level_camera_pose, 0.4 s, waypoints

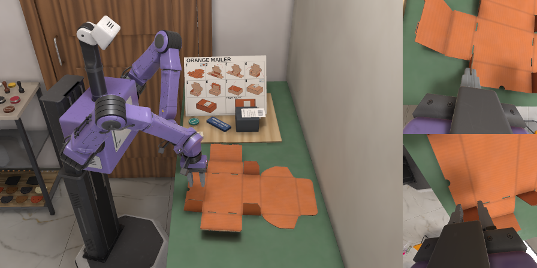R -50 1095 1137, 9 100 -2, 98 -9 -16, 36. L -59 1134 1312, 54 84 -10, -9 -6 -99, 2. Base. Camera 2000, -2 60 80, 100 3 0
R487774534509600498598491484036 L485783578554584490491494401002 B500500500

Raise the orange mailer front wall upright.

R487774534509600498598491483036 L491781580524597491486494401000 B500500501
